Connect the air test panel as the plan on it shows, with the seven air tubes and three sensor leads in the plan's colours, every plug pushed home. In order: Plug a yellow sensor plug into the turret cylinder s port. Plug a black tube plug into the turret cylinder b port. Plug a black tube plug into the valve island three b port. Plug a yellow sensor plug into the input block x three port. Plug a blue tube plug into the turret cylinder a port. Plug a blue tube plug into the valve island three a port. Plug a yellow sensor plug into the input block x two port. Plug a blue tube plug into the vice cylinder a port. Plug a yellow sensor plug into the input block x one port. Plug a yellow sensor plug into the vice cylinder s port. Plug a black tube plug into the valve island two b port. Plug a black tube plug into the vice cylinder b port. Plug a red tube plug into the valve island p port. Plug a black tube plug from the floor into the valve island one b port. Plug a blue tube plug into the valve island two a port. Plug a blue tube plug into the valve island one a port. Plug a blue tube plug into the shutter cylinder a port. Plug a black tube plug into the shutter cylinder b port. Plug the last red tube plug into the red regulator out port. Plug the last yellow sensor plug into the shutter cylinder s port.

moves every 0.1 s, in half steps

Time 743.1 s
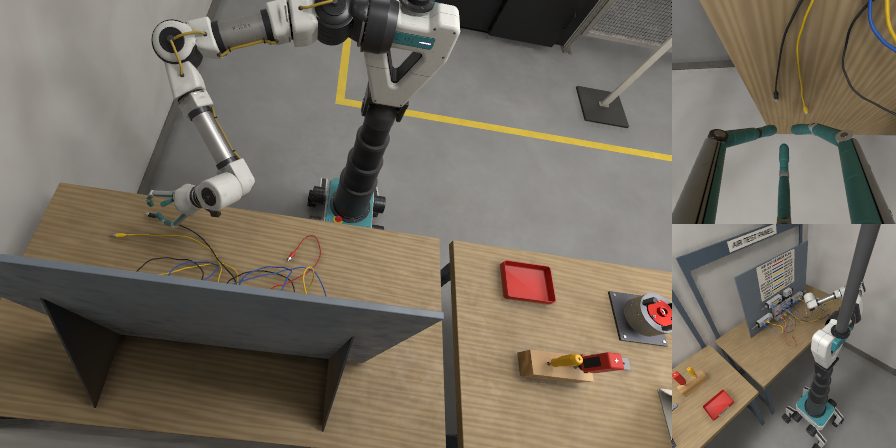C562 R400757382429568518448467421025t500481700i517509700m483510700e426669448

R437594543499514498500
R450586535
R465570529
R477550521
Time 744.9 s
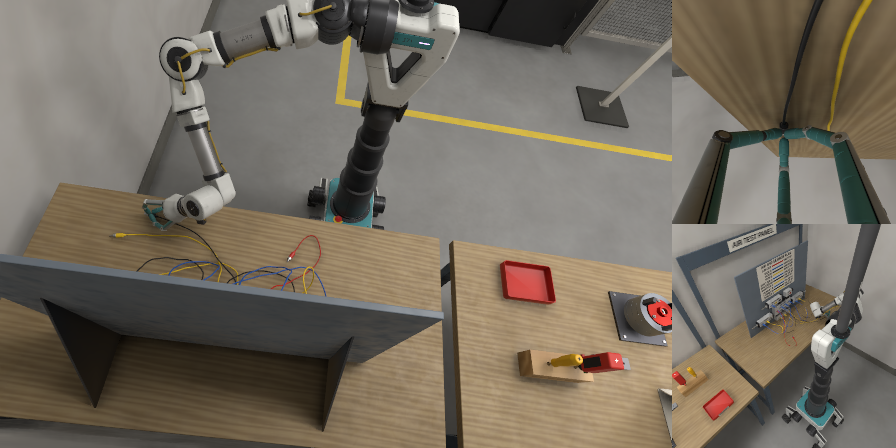C562 R386785391429568520446467422000t500492697i504503695m494503696e428677447

R501516502500498500500
Rt500492503i513505505
Rt500495501i508502502
Rt500496501i504501501
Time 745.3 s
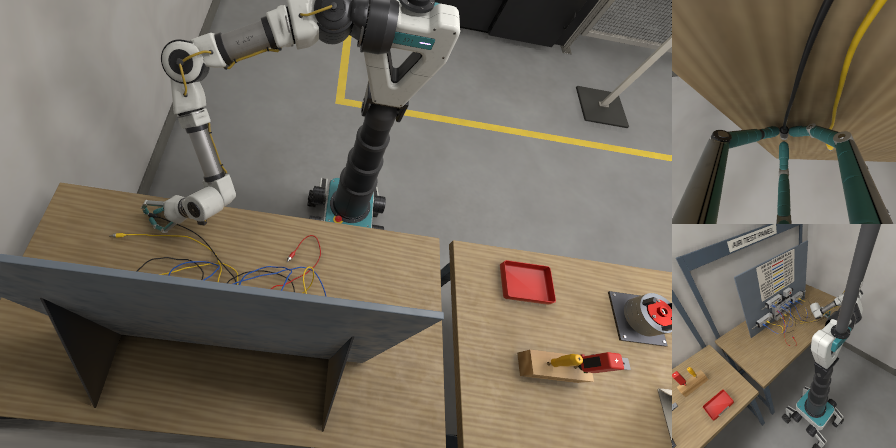C562 R386787391429568520447467422017t500485699i513508699m486508699e429678446

hold
R502502501i504500501
hold
hold
Rt500514497i483489493
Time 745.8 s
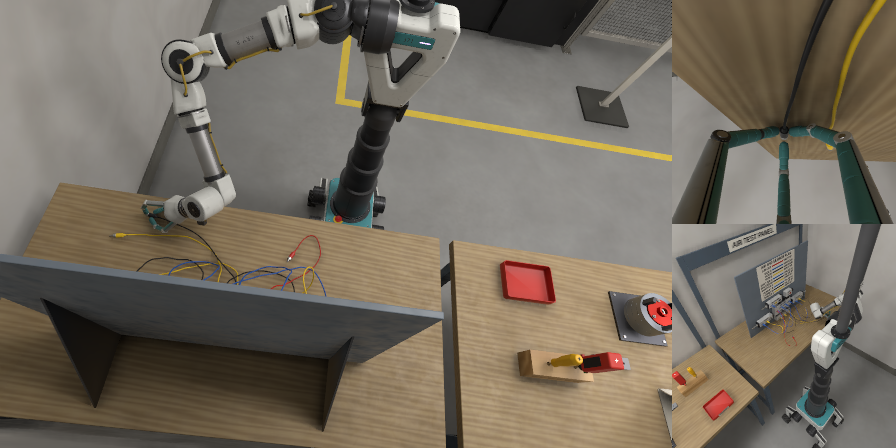C562 R386787391429568520447467422017t500485699i512508699m486508699e429678446

hold
Rt500510498i487491494
Rt500507499i493487495
Ri496486496
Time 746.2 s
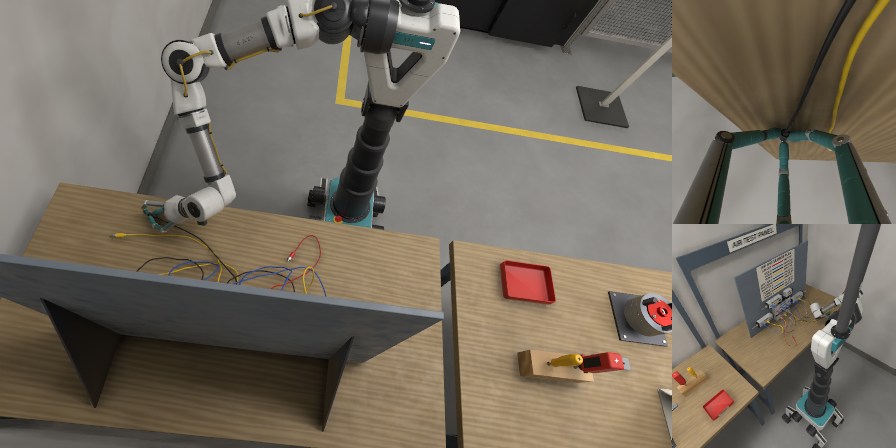C562 R386787391429568520447467422012t500489699i505509697m486508699e429678446

Ri497486497
Rt500508497i498487497
hold
Rt500509497
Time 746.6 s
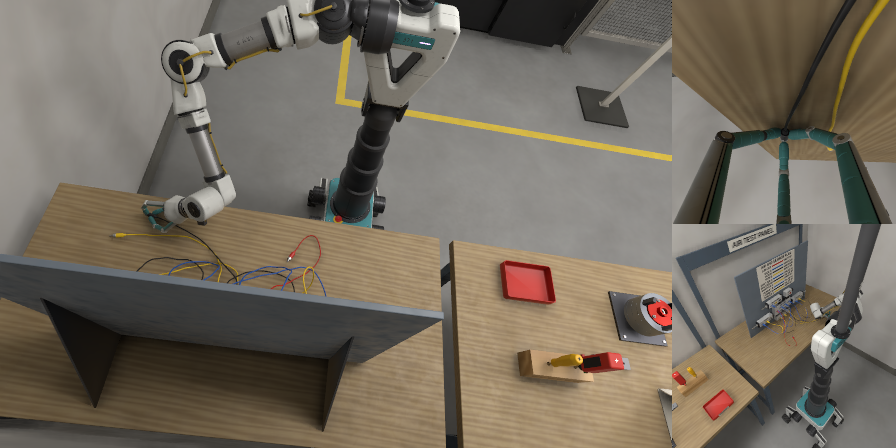C562 R386787391429568520447467422012t500490699i508509698m486508699e429678446

hold
hold
R501496502
R501490502
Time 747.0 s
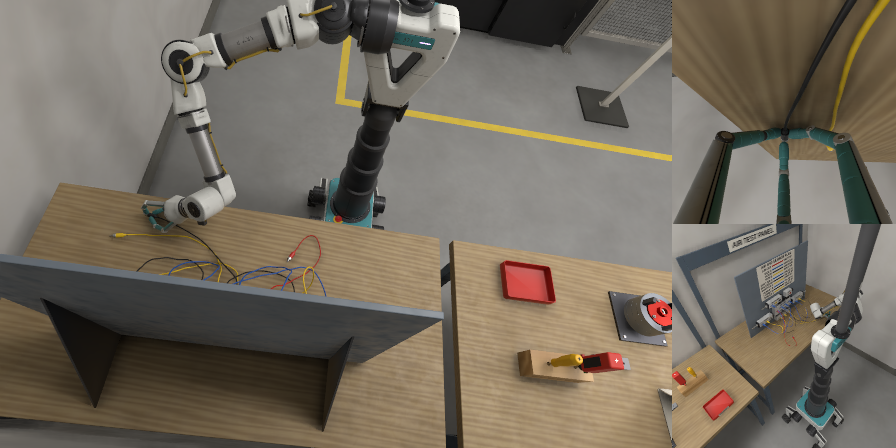C562 R386787391429568520447467422013t500490699i509508698m486508699e429678446

R502472499498498501500
R508450498498492501500
R516418491497480503500
R525396485497470503500
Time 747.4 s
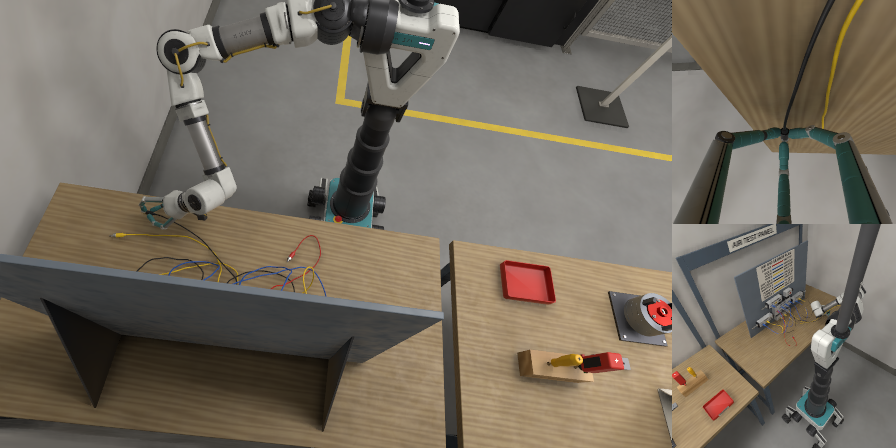C562 R387778389428568514453466419013t500489699i509508698m486508699e427674450

R534384480495460504500
R542382473495456504500
R551392469497454503500i493489496
R560402464499454502500
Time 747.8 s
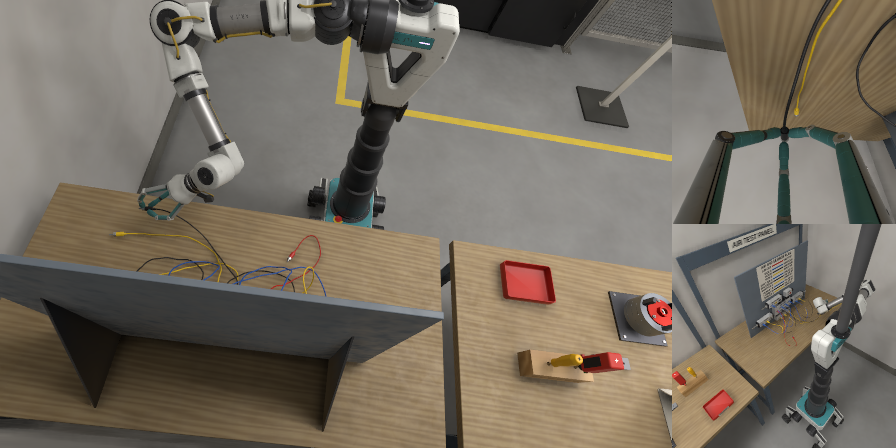C562 R395759383426567493476463410013t500489699i510508698m486508699e423665462

R568414462499454502500
R571422459499452502500
R573428458499452502500
R577432457499452502500
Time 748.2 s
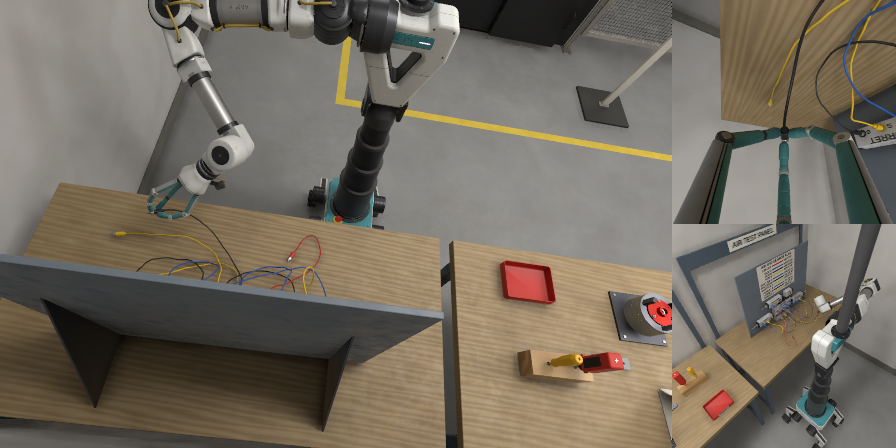C562 R407746374430566472502463407013t500489699i510508698m486508699e422660469

R577434457499454502500
R577434455498454501500
R577432455498452501500
R577432455498452501500
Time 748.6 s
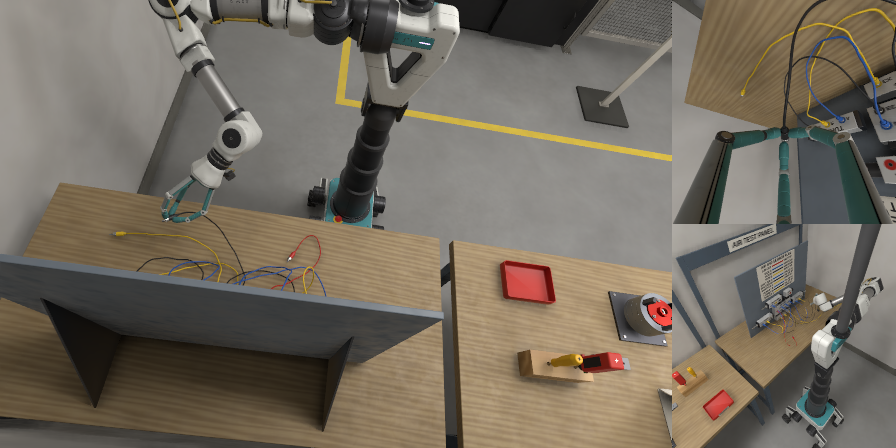C562 R420735365441565453528462412013t500489699i510508698m486508699e422657473

R576434453499452502500
R576438451499454502500
R572446446500456500500
R570454440500456500500
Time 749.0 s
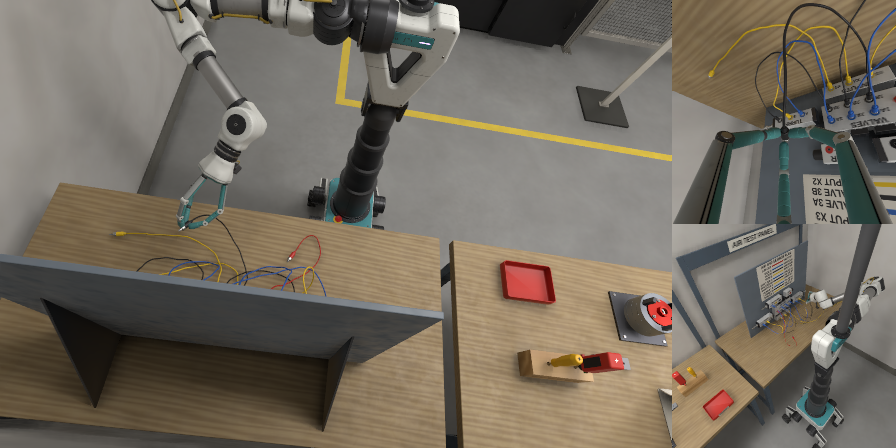C562 R434725355455565439551462423013t500489699i510508698m486508699e422655475

R569464435500458500500
R567476429500460500500
R562486426501464498500
R558496425501468498500
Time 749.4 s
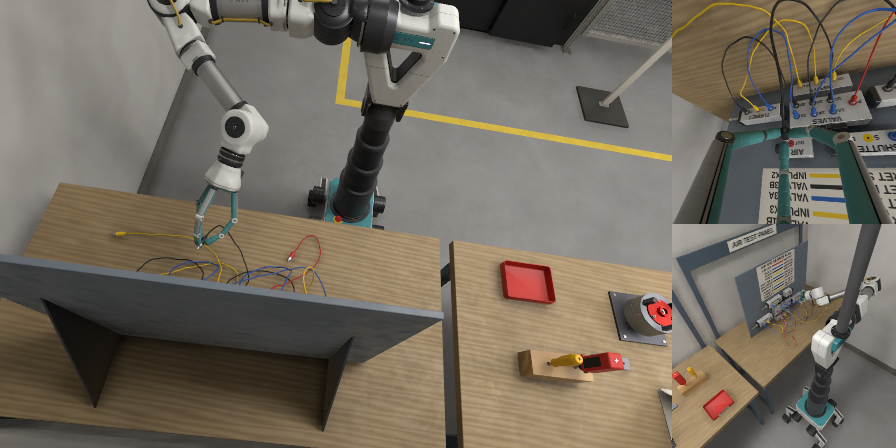C562 R444722344469565431566463435013t500489699i510508698m486508699e422657470

R551500425501472498500e500510450
R550506428502474499500
R546508429502476499500
R545512431502476499500
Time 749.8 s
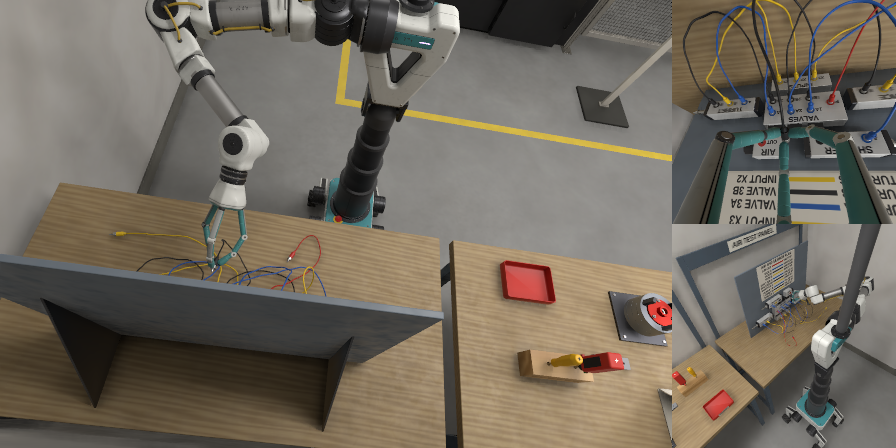C562 R453723330480567428575463445013t500489699i510508698m486508699e423659460

R543512432502478499500
R542510434502478499500
R535508448502482499500
R525504464502488499500
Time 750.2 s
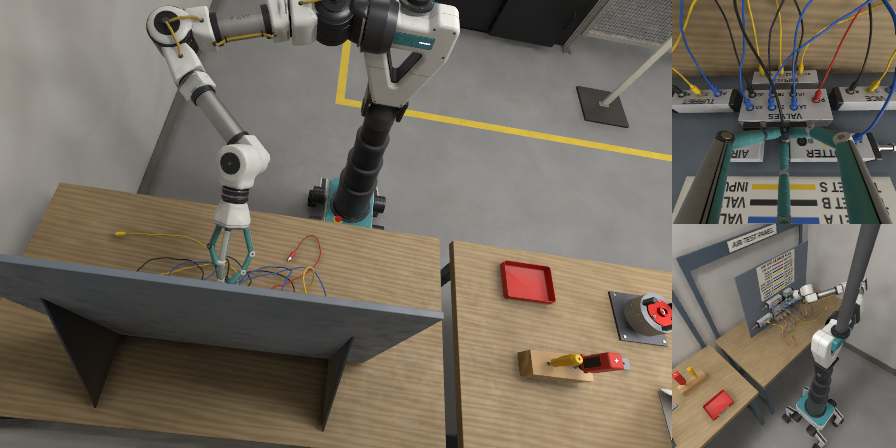C562 R461726318491568427582464456013t500489699i510508698m486508699e425662450

R515500481
R510498491500496500500
hold
hold
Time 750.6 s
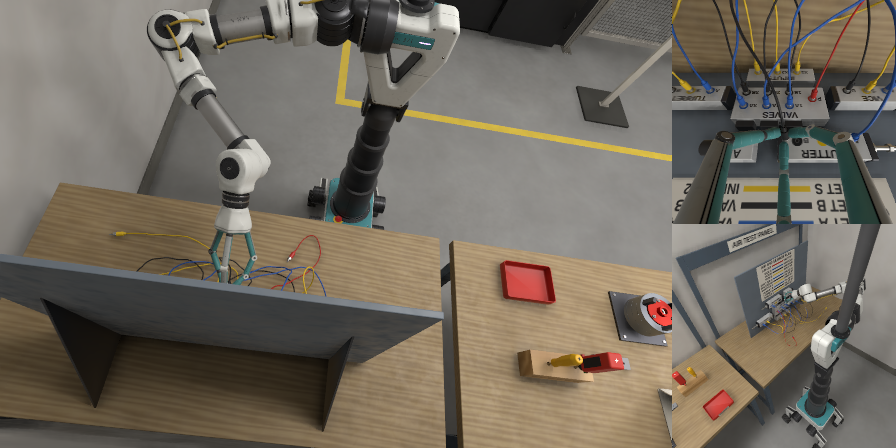C562 R463726316493568427583464458013t500489699i510508698m486508699e425662448

hold
hold
hold
hold
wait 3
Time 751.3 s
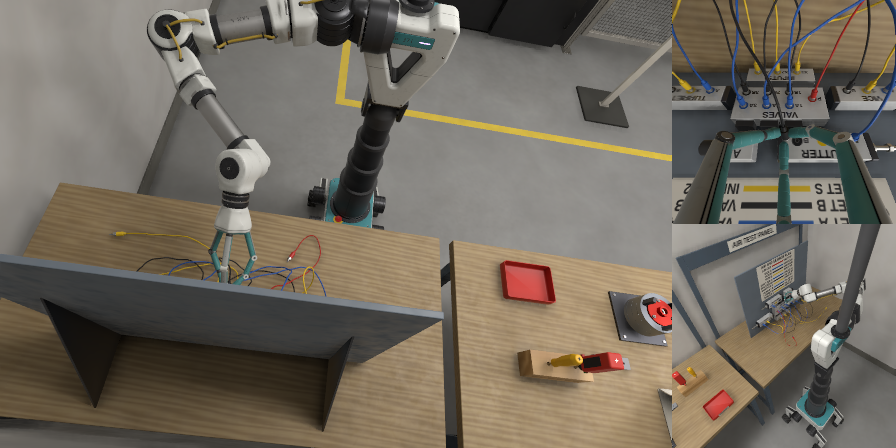C562 R463726316493568427583464458013t500489699i510508698m486508699e425662448

hold
hold
hold
hold
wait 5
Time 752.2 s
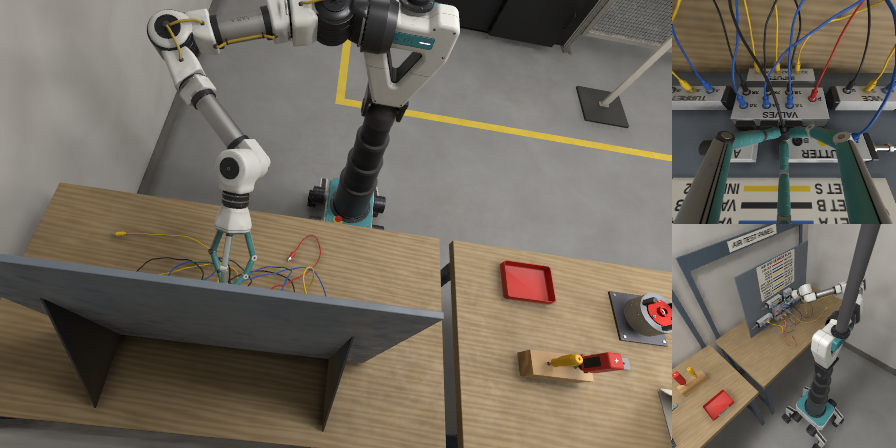C562 R463726316493568427583464458013t500489699i510508698m486508699e425662448

hold
hold
hold
R508496498504504501500
R514496492510506499500
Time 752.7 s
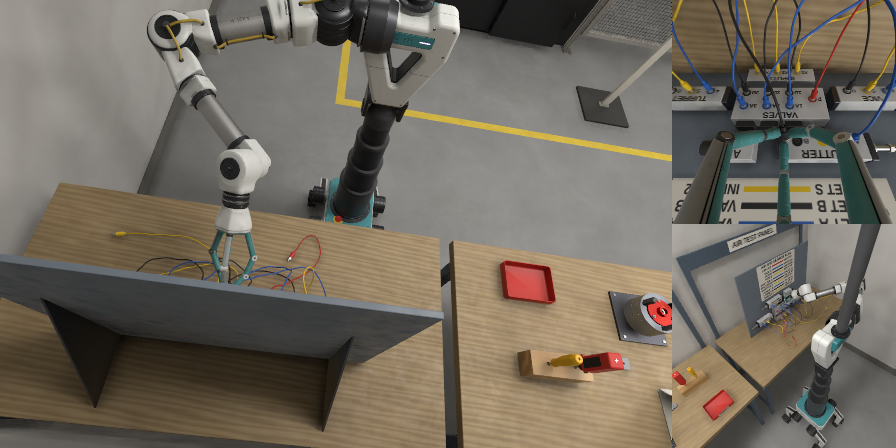C562 R463726316492569428582464456013t500489699i510508698m486508699e425662447

R520496484515508500500
R524498481518510499500
R524498483520512498500
R524498483520512498500
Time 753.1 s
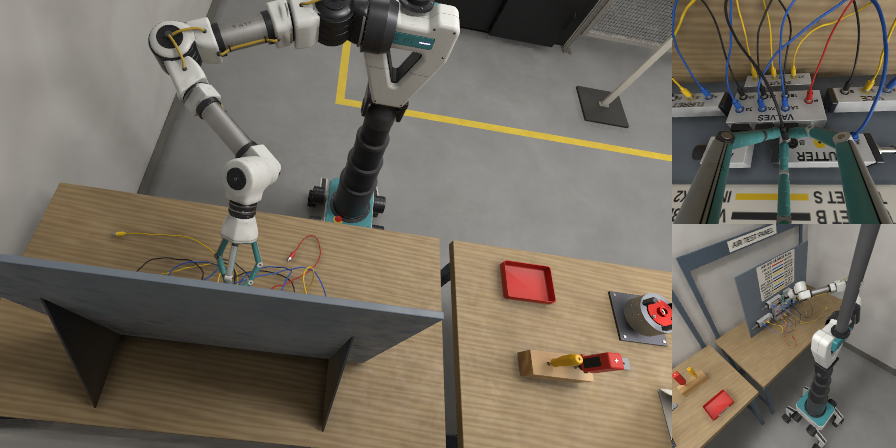C562 R466727313489575435580468449013t500489699i510507698m486508699e428662438

R519498480516508499500
R514496477510506499500
R509496479
R506496484502502499500
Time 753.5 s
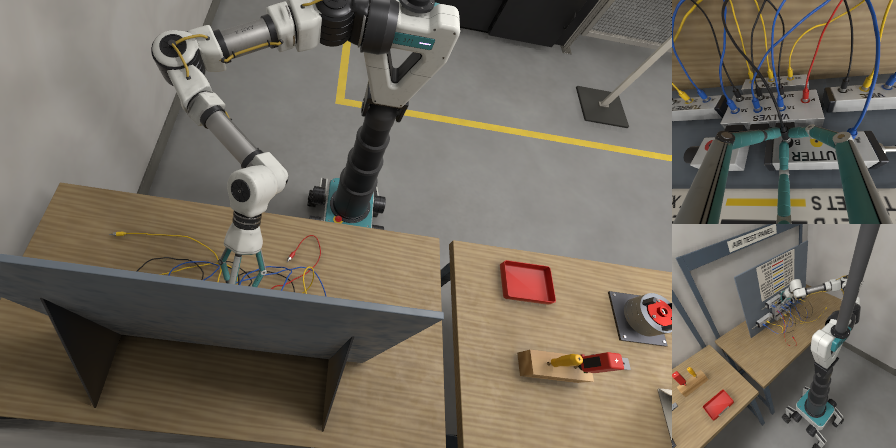C562 R468727309487580442577471443013t500489699i510507698m486508699e431662431

R502496487
R501496489
R502496491
R502494491
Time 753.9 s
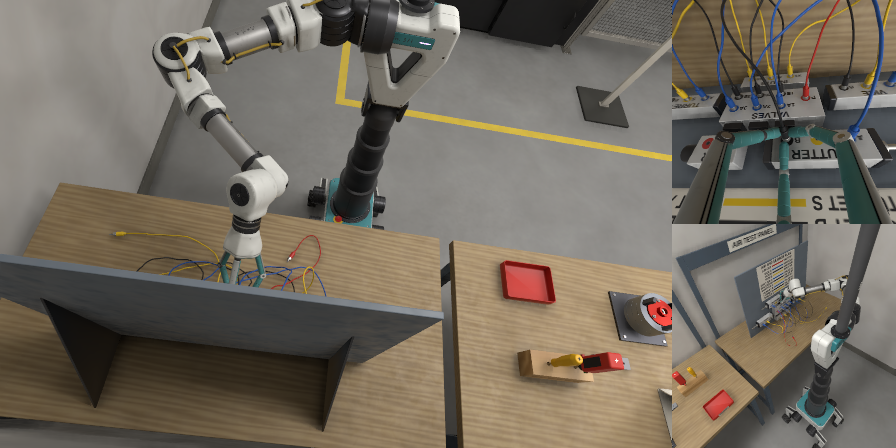C562 R468727307487580442577471443013t500489699i511507698m487508699e432662429

hold
hold
Rm498502501
R503498497m496503502
Ri490491496m494505503
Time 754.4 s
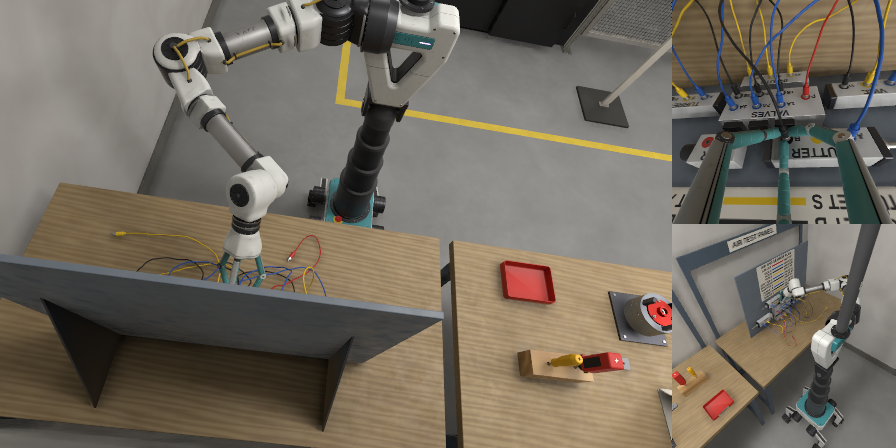C562 R468727307487580442577471443012t500489700i512506698m489506699e432662428

Rm492506503
Rm491507503
hold
hold
R503498497494500502500
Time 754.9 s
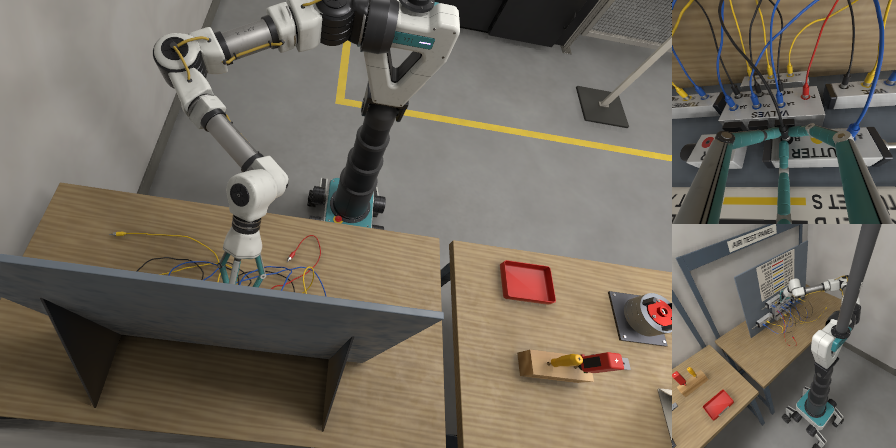C562 R468727307487580442577471443012t500489699i511506698m488507700e432662428

R504500499488498503500
R502502501476498505500
R503502503469496507500e483520544
R504504505462496507500
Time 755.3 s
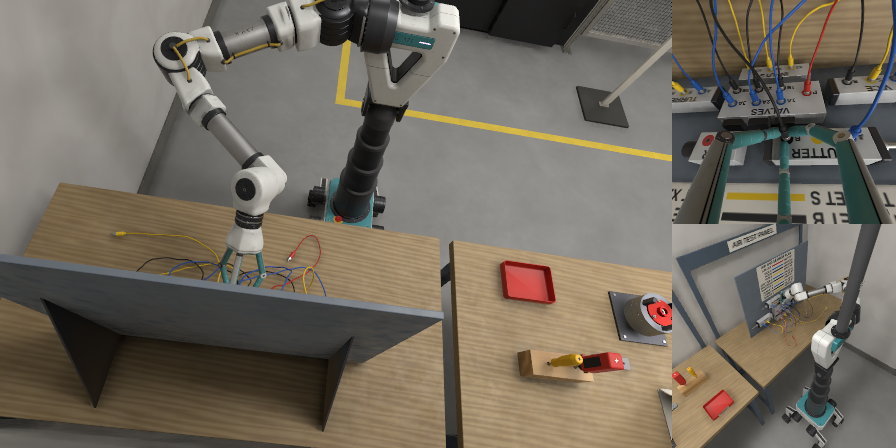C562 R468727307486573434578467447013t500489699i512506698m487508700e431665432

R504504505459496508500
R504504505456496506500
R505504505456496506500m503497498
R505504505456494506500m506494496
